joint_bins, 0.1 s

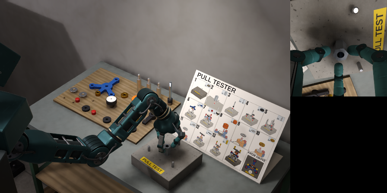R joints 42 47 78 -20 -90 -154, 473 -410 96, 0 0 -100, -27 96 0, 36, tips 0 -26 152, 24 14 152, -21 12 152. Torso joints 658. Base. Camera -740 -588 1271, 78 17 -61, 20 -98 -1

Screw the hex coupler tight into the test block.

130 126 131 134 129 119 59 128 125 129 132 130 130 123 131 130 128 128 128 128
